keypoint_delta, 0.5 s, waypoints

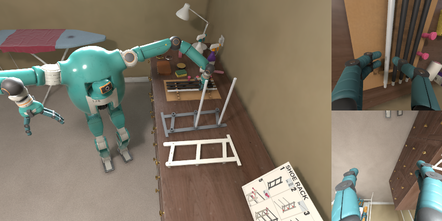R -534 754 598, 17 98 -3, 89 -14 44, 126, tips 0 -75 146, 12 74 147, -12 74 147. L 325 1027 1265, -7 94 32, -12 -33 94, 24, tips 0 21 145, 12 -20 147, -12 -20 147. Base. Camera 1105, 3 72 69, 100 -4 0

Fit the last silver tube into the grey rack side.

R500500500i500500500m500500500 L502506502506497504505499505t500499500i500500500m500500500 B500500500
